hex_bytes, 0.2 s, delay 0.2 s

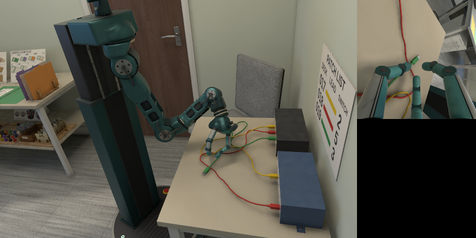R 41 678 850, -43 71 -56, -90 -35 25, 29, tips 0 -23 152, 20 11 152, -20 11 152. Base. Camera 744, -7 50 86, 99 14 0

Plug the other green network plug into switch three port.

82A81F8FF81080A7EFDBF8007F580A80C80580A7F180780A800800800
